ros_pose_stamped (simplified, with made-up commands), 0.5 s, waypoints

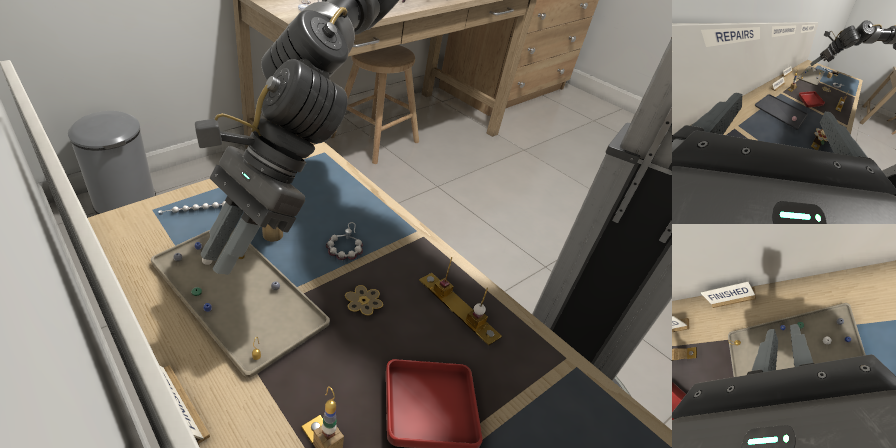R 582 -379 75, 60 -12 -79, -20 -98 -1, 20. L 604 259 214, 24 -94 -24, -97 -23 -7, 110. Base. Camera 842 -10 507, -61 -46 -65, -63 77 4
right_pose: {position: {x: 0.5816, y: -0.3790, z: 0.0749}, orientation: {x: 0.941, y: -0.095, z: 0.323, w: 0.029}}
right_gripper: {position: 0.0196}
left_pose: {position: {x: 0.6043, y: 0.2593, z: 0.2140}, orientation: {x: 0.604, y: -0.503, z: 0.501, w: 0.360}}
left_gripper: {position: 0.1100}
base: {forward: 0.0000, left: 0.0000, turn_left: 0.000}

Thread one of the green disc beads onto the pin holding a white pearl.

right_pose: {position: {x: 0.6013, y: -0.4108, z: 0.0483}, orientation: {x: 0.936, y: -0.132, z: 0.324, w: 0.045}}
left_pose: {position: {x: 0.6043, y: 0.2589, z: 0.2139}, orientation: {x: 0.604, y: -0.503, z: 0.501, w: 0.361}}
base: {forward: -0.0002, left: 0.0000, turn_left: 0.000}
